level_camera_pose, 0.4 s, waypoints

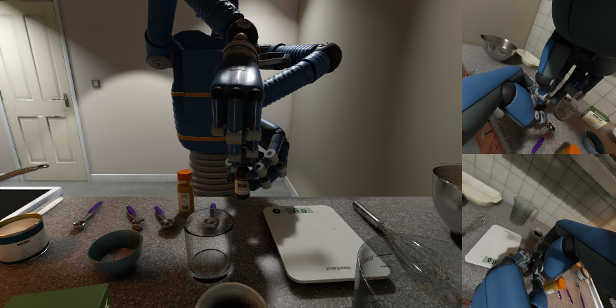R 30 148 481, -3 99 -10, -12 -11 -99, 10, tips 26 54 197, 42 88 199, 10 91 199, -18 68 90. L 34 203 488, -42 55 -72, -86 1 51, 26, tips 27 -46 198, 42 -98 199, 11 -99 199, -18 -68 91. Camera 1214, 0 30 95, 100 -1 0
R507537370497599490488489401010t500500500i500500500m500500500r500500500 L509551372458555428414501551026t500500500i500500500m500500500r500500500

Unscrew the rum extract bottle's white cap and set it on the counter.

R507537371505599491544490411000t503532488i497485494m500485493r500499501 L509551372446555436424500565011t503467489i497517494m499516493r500501500
